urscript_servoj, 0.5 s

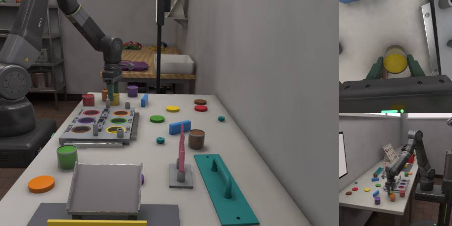R joints -51 34 101 0 45 65, 377 284 903, 0 0 -100, -25 -97 0, 53. Torso joints 453. Base. Camera 558 -970 1268, 6 94 -33, 100 -5 4
servoj([-0.8845, 0.5969, 1.7604, 0.0000, 0.7827, 1.1378])
rq_move(133)
set_torso([0.453])
set_base([0.000, 0.000, 0.0000])

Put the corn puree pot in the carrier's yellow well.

servoj([-0.8753, 0.5075, 1.7301, 0.0004, 0.9022, 1.1284])
rq_move(141)
